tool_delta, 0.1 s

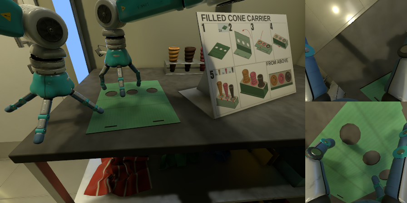R -112 198 435, 0 100 0, 97 0 24, 105, tips 0 -59 123, 97 0 108, 0 60 123, -96 0 108. L -250 220 281, -17 98 -4, -21 0 98, 126, tips 0 105 99, 104 0 100, 0 -104 100, -104 0 100. Base. Head -30 32. Camera 244, 0 52 85, 100 0 0

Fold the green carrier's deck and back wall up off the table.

R505500507500500502485t500505500i500500500m500488500r500500500 L498512508499500503500t500500500i502500499m500498499r498500499 B500500500 E500500
